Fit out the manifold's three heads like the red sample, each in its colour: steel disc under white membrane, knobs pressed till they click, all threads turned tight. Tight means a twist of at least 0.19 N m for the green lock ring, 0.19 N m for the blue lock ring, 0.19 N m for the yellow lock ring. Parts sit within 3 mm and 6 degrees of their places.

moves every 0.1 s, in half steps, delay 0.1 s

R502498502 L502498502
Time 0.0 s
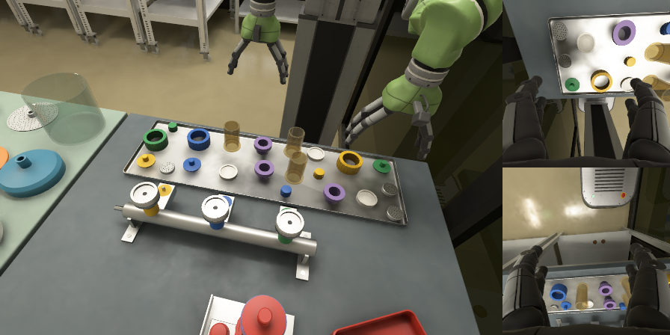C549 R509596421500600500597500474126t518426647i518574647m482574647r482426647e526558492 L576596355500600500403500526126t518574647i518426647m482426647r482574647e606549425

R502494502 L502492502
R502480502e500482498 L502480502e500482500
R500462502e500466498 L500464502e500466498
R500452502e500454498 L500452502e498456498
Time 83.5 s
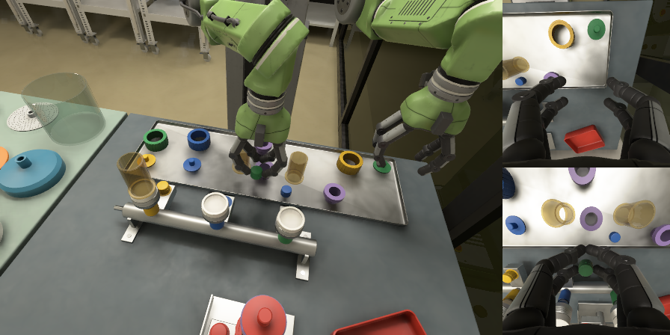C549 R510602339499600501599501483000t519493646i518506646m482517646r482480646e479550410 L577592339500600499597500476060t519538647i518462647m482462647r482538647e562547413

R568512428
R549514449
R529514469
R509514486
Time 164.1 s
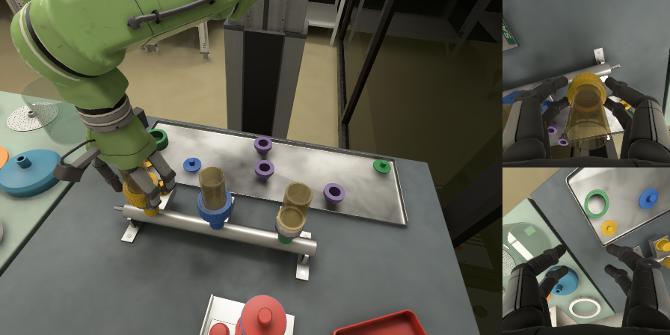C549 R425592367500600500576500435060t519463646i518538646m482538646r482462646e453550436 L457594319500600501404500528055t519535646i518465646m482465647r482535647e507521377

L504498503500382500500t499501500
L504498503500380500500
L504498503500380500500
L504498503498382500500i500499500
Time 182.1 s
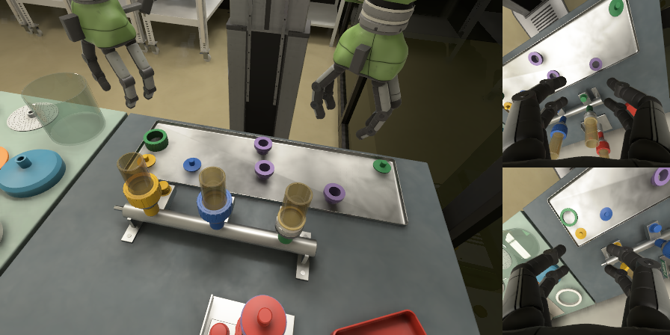C549 R448572358501600500578500437060t519463646i518538646m482538646r482462646e462537430 L547571343501600499578499437060t518538646i518463646m482462647r482538647e560535416

B483541538
B488531528
B494515514
hold
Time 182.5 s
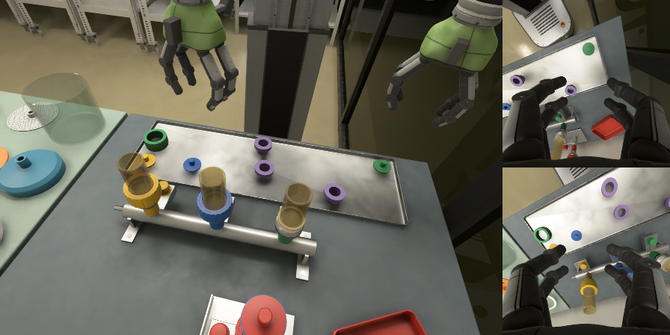C549 R483570357498600500584501446060t519463646i518538646m482538646r482462646e484536428 L583571353499600499584501446060t518538646i518463646m482462647r482538647e583535425

hold
hold
hold
hold
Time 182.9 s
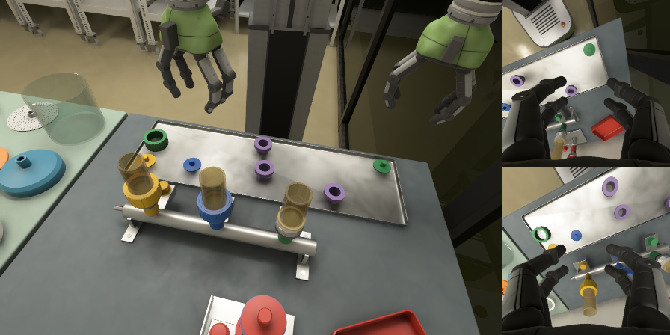C549 R478572356501600500584500446060t519463646i518538646m482538646r482462646e484537428 L578571352501600500584499446060t518538646i518463646m482462647r482538647e583535425

hold
hold
hold
R490502500
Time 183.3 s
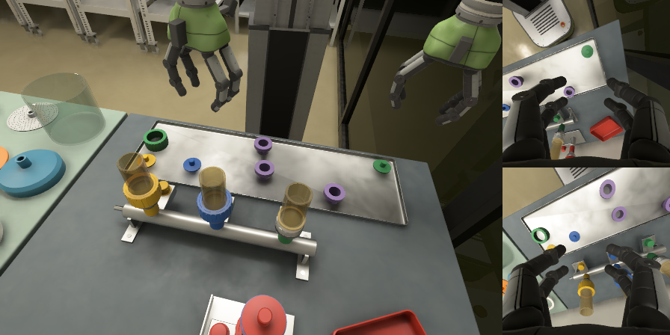C549 R482571357499600500584501446060t519463646i518538646m482538646r482462646e485537428 L582571353500600499584500446060t518538646i518463646m482462647r482538647e584535425

hold
R502510500500498500500
R520530502500492500500t499504500i500494500m500494500r500506500
R543554501500482500500t499501500i500498500m500498500r500501500e509530506
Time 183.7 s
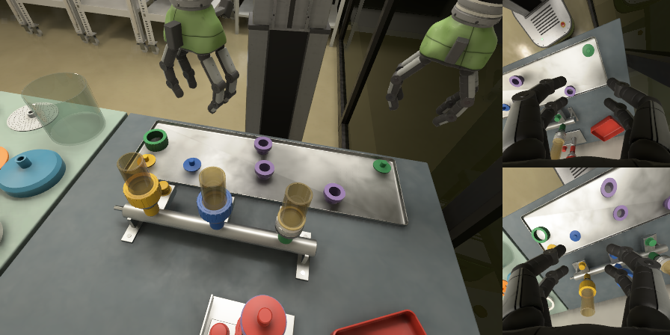C549 R481572356500600500585500447060t519463646i518538646m482538646r482462646e485537428 L580571352500600500584500446060t518538646i518463646m482462647r482538647e584535425

R568572498500470500500t500502500i500497500m500497500r500503500e514524509
R589582496498462500500t500507499i500491499m500491499r500509499
R599586494498456500500t500502500i500497500m500497500r500503500
R593582493498458500500t500500501i500501500m500501500r500499500
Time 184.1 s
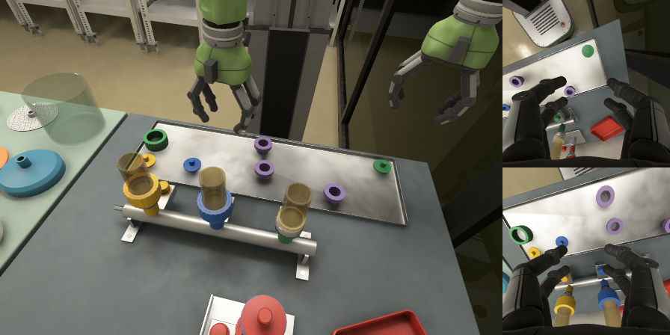C549 R494586356499600500593501464052t518466646i518534646m482534646r482466646e488543429 L581571353500600499584500446060t518538646i518463646m482462647r482538647e584535425

R581574494498464500500t500497501r500496501
R558556498498474498500
R533534501498484498500
R514514501
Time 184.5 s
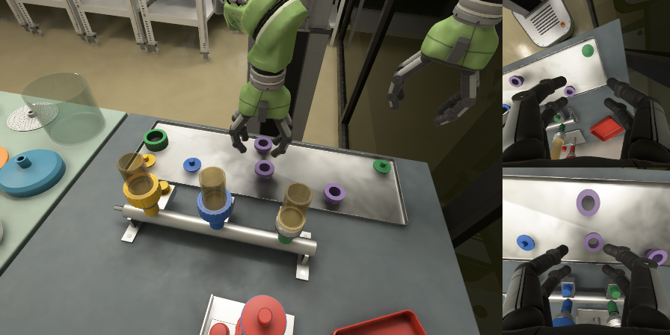C549 R510601354499600500599501489052t518466647i518534646m482534646r482466646e492551428 L581571352500600499584500446060t518538646i518463646m482462647r482538647e584535425

hold
hold
R497500504
hold
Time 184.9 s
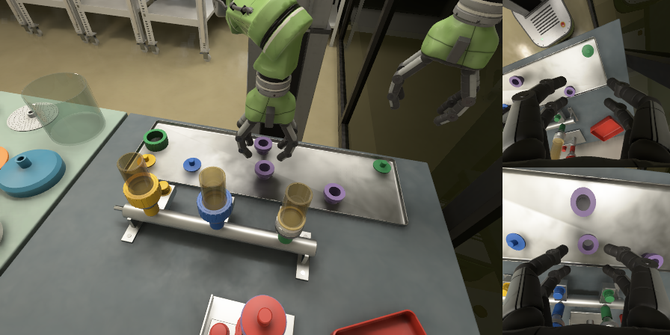C549 R512603354500600500600500491053t518466647i518534646m482534646r482466647e492551428 L581571353500600499584500446060t518538646i518463646m482462647r482538647e584535425

R502510502t500505500i500495500m500495500r500505500
R505534503e502504500
R505556503t500506500r500505500
R504568503t500506500i500495500m500496500r500505500
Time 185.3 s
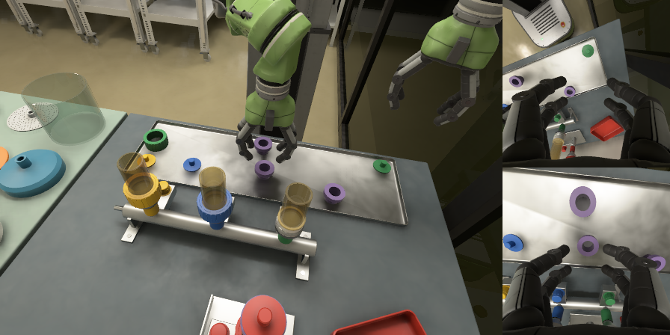C549 R513606354500600500600500491047t518469647i518532646m482531646r482469647e492552428 L581571353500600499584500446060t518538646i518463646m482462647r482538647e584535425

R502562502t500506500i500495500m500496500r500505500
R502542502t500506500m500496500r500505500
R499520504t500506500i500496500m500496500r500505500
R500506502t500506500i500496500m500496500r500505500
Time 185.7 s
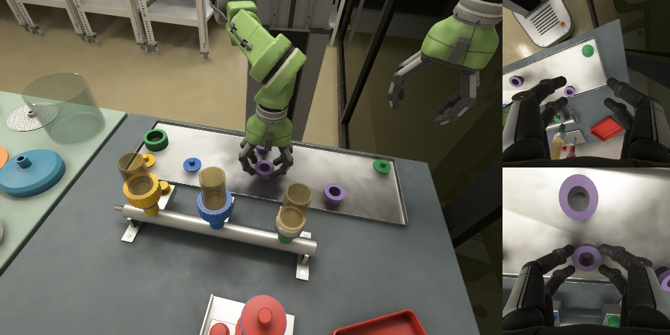C549 R513619354500600500600500491034t518476647i518526646m482527646r482474647e492556429 L581571353500600499584500446060t518538646i518463646m482462647r482538647e584535425

Rt500506500i500496500m500496500r500505500
Rt500500499i500501500m500501500r500505500
Rt500505498i500495499m500494499r500505498
Rt500509496i500488496m500487496r500511496
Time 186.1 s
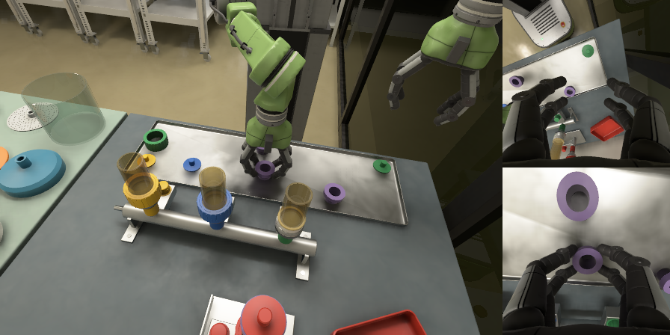C549 R513620354500600500600500491029t518480647i518525647m482526647r482478647e492556429 L581571353500600499584500446060t518538646i518463646m482462647r482538647e584535425

R500490502i500487496m500486496
R500470502
R496444497
R492424490
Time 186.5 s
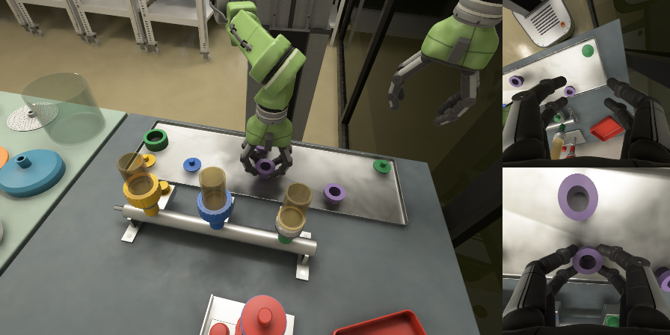C549 R513616354500600499600500492026t519481646i518523646m482524646r482479646e492554429 L581571353500600499584500446060t518538646i518463646m482462647r482538647e584535425

R482410476i500488497r500511497
R472400456t500509497i500486496m500486496r500512496
R463396439t500511496i500485495m500484495r500514495
R459392432t500509497i500487496m500486496r500512496
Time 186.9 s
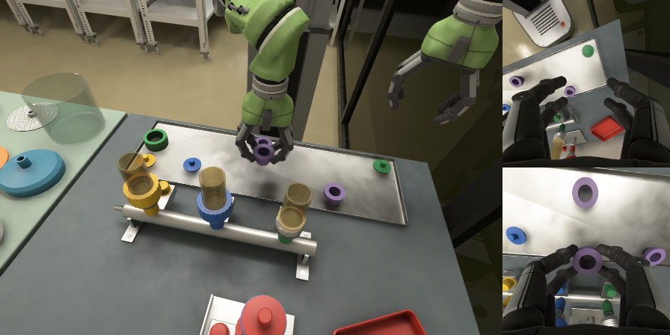C549 R509597347500600499600500492026t519481646i518523646m482524646r482479646e492546420 L581571353500600499584500446060t518538646i518463646m482462647r482538647e584535425

R455394430t499508498i500490497m500489497r500510497
R456400428
R456412428
R455426430
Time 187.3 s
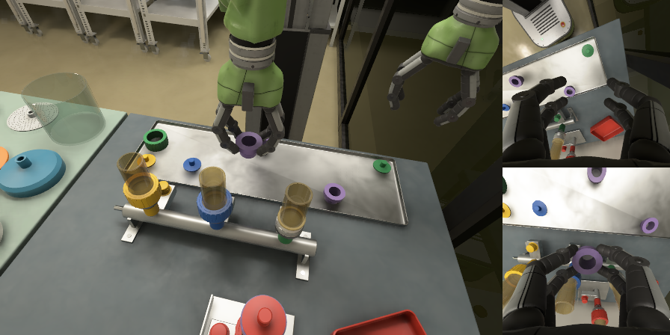C549 R501578334500600500600500491026t519481647i518523646m482524646r482479646e491535408 L581571352500600499584500446060t518538646i518463646m482462647r482538647e584535425

R455446432
R458466436t500509496i500488496m500487496r500512496
R466484446t500510496i500486496m500486496r500513496
R475500462t500512496i500485495m500484495r500515495
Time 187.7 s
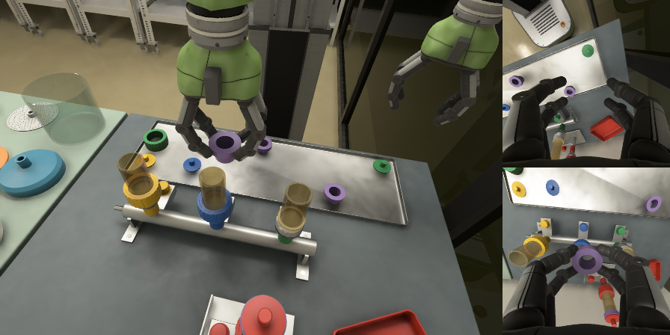C549 R492566319500600500600500492026t519481647i518523646m482524646r482479646e488523394 L581571353500600499584500446060t518538646i518463646m482462647r482538647e584535426

R486510481t499511496
R495512495
R502510502t499507498i500490497m500489497r500509497
hold
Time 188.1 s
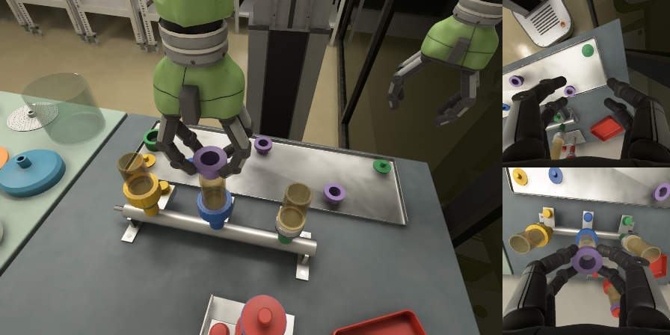C549 R489568313500600500600500492025t519482646i518523646m482524646r482480646e487522389 L581571352500600499584500446060t518538646i518463646m482462647r482538647e584535426

hold
hold
R497508504
R497516504
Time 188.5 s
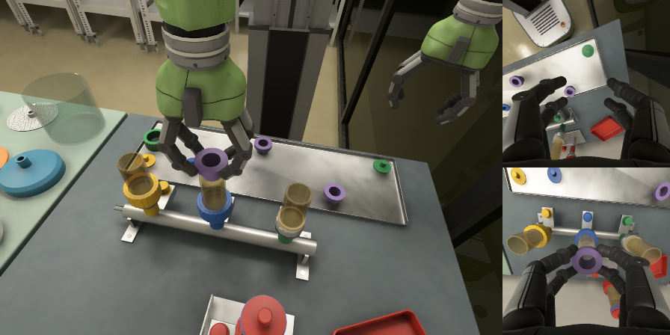C549 R489568313500600500600500491026t519481647i518523646m482524646r482479646e487523389 L581571353500600499584500446060t518538646i518463646m482462647r482538647e584535426

R499526504
R501528504
R499526504
R500516502
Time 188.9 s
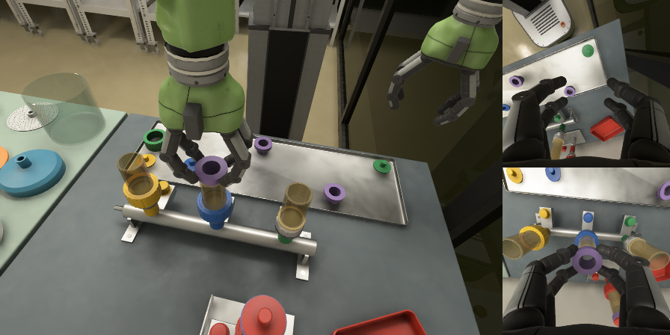C549 R489573313500600500600500491026t519481647i518523646m482524646r482479646e487526389 L581571353500600499584500446060t518538646i518463646m482462647r482538647e584535426

hold
Rt500509497i501489497m501488497r501511497
Rt500510496i501487496m501486496r501512496
Rt499511496i501485496m501485495r501514495
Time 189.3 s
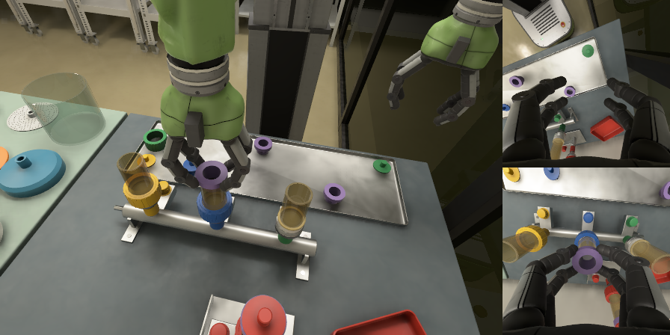C549 R489575313500600499600500492026t519481647i518523646m482524646r482479646e487527389 L581571353500600499584500446060t518538646i518463646m482462647r482538647e584535426

Rt499508497i500488496m500488496r500511496
Rt500503499i500496499m500496499r500504499
R499500504t500499500i500501500m500501500r500499500
R499500504500502500500t500498500i500501500m500501500r500498500
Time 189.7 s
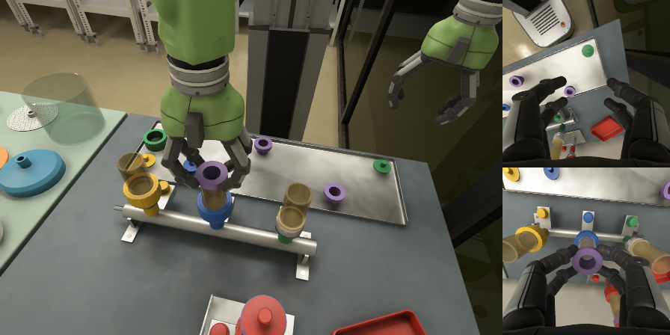C549 R489575313500600499600500492027t519481646i518524646m482525646r482479646e487527390 L581571353500600499584500446060t518538646i518463646m482462647r482538647e584535426

Rt500498500i500502500m500502500r500498500
Rt500497500i500502500m500502500r500498500
R500496502t500493500i500506500m500506500r500494500
R500486502t500486500i500513500m500512500r500488500
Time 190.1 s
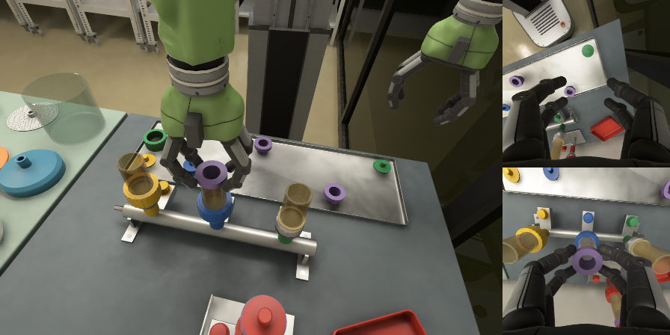C549 R489576313500600500600500491032t519478646i518526646m482527646r482476646e487527390 L581571353500600499584500446060t518538646i518463646m482462647r482538647e584535426

R502476502t500483500i500516500m500516500r500484500
R501470504r500487500
R499468506i500506500m500506500
R491472514500506500500m500501500
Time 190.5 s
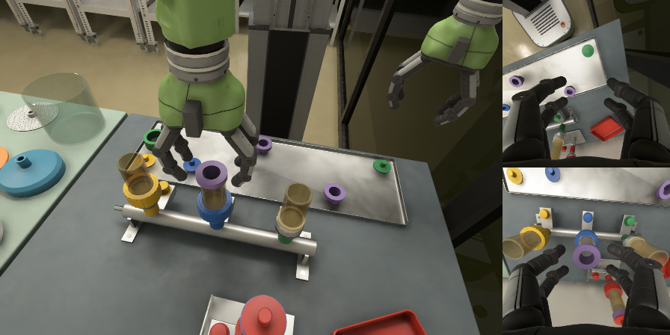C549 R489571313500600499600500491064t519461647i518541646m482541646r482461646e487525389 L581571353500600499584500446060t518538646i518463646m482462647r482538647e584535426

R482480527500516500500
R467492550500534500500
R453500572502548500500
R441514588502556500500e478532567
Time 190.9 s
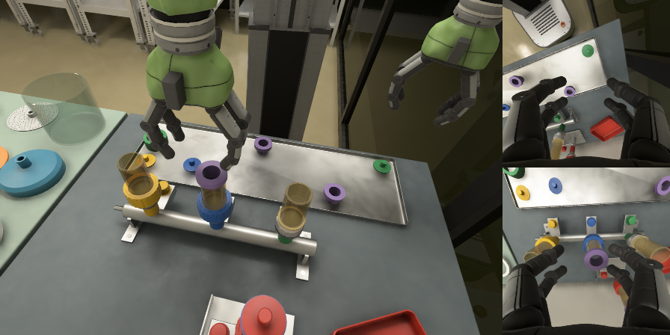C549 R484568320500600499597500474066t519460647i518541646m482542646r482460646e485525394 L581571352500600500584500446060t518538646i518463646m482462647r482538647e584535426

R438526593502562500500e478532577
R436542595502564500500e482538580
R436552595502564500500e485540581
R436560595502564500500e487546583
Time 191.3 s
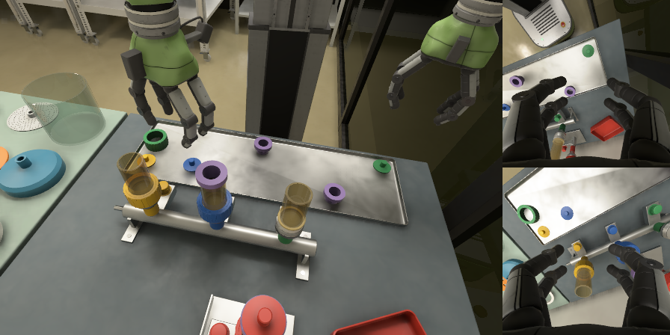C549 R471574339500600499577500436066t519460647i518541646m482542646r482460646e481533410 L581571353500600499584500446060t518538646i518463646m482462647r482538647e584535426

R438564595502564500500
R438568595502564500500
R436568595502564500500
R438566593502564500500
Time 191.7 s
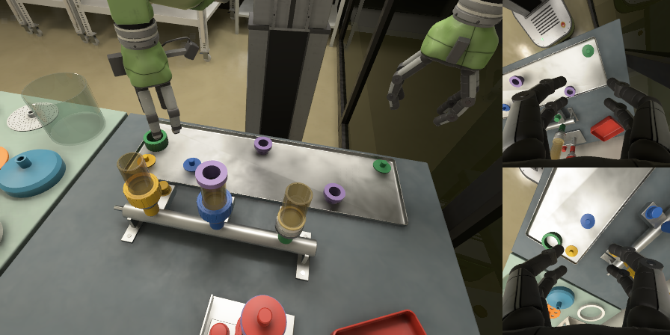C549 R457587358500600500540500408066t519460647i518541646m482542646r482460646e479544428 L581571353500600500584500446060t518538646i518463646m482462647r482538647e584535425

R440562592502562500500
R449554579500552500500
R461544561500540502500
R476530536502524502500
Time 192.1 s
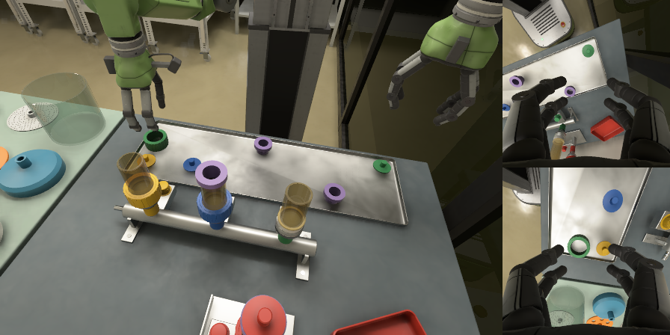C549 R445600375500600499500499400066t519460647i518541646m482541646r482460646e481553441 L581571353500600499584500446060t518538646i518463646m482462647r482538647e584535425

R490516518502512500500
R497506505
hold
hold
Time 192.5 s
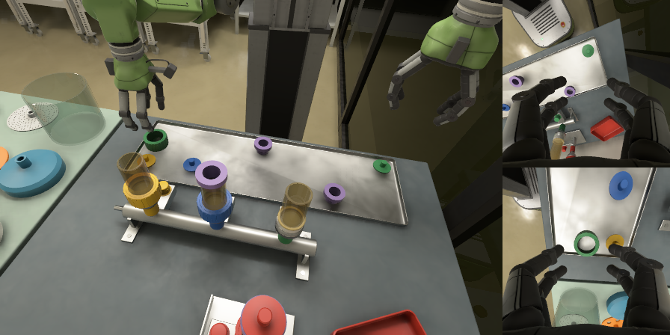C549 R443603379500600500491500400066t519460647i518541646m482541646r482460646e481555444 L581571353500600499584500446060t518538646i518463646m482462647r482538647e584535425

hold
hold
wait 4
R502528500t499505500i500495500m500495500r500505500
R504558501
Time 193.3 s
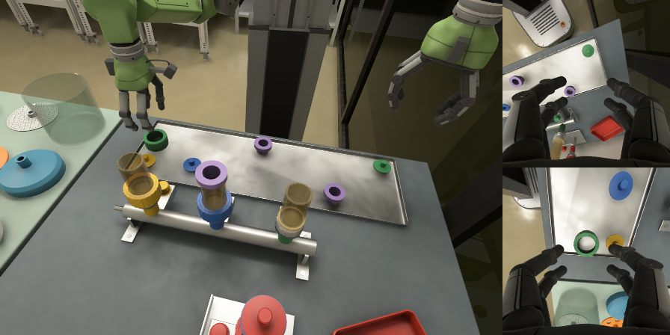C549 R443603379500600500491500400066t519460647i518541646m482541646r482460646e481555444 L581571353500600499584500446060t518538646i518463646m482462647r482538647e584535425

R504576503t500505500i500495500m500495500
R502574502t500505500i500495500m500495500r500505500
R500556502t500505500i500495500m500495500r500505500
R500532502t500505500i500495500m500495500
